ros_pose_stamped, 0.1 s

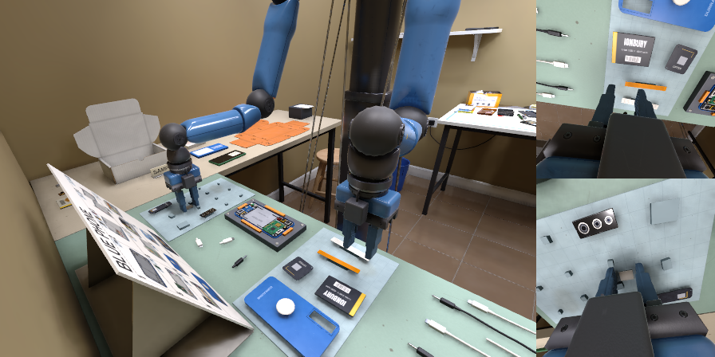R 533 -242 817, 0 0 -100, 100 -6 0, 32. L 451 282 903, 0 0 -100, 0 -100 0, 34. Base. Camera 834 442 1252, -61 -64 -46, -70 71 -6
right_pose: {position: {x: 0.5331, y: -0.2422, z: 0.8165}, orientation: {x: -0.728, y: -0.686, z: 0.001, w: 0.000}}
right_gripper: {position: 0.0320}
left_pose: {position: {x: 0.4508, y: 0.2818, z: 0.9026}, orientation: {x: -1.000, y: -0.001, z: -0.002, w: 0.001}}
left_gripper: {position: 0.0340}
base: {forward: 0.0000, left: 0.0000, turn_left: 0.000}

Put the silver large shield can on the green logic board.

right_pose: {position: {x: 0.5329, y: -0.2416, z: 0.8131}, orientation: {x: -0.728, y: -0.686, z: 0.000, w: 0.000}}
left_pose: {position: {x: 0.4507, y: 0.2818, z: 0.9026}, orientation: {x: -1.000, y: -0.001, z: -0.002, w: 0.001}}
